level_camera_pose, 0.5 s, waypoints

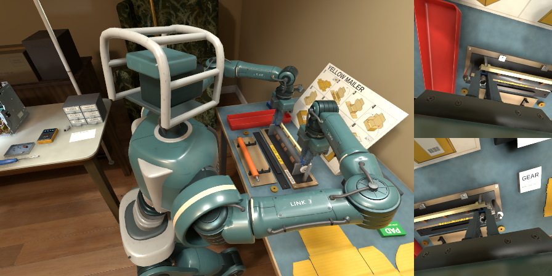R 336 582 541, 1 100 0, 17 0 -99, 13. L 295 583 776, -1 100 0, 17 0 -98, 13. Base. Camera 679, -2 66 75, 100 3 0
R584646385501600500517500401013 L574646444499600500517500402013 B500500500

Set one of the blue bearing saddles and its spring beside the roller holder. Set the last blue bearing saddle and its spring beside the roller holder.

R564642378500600500518500402009 L552642444499600500517500402009
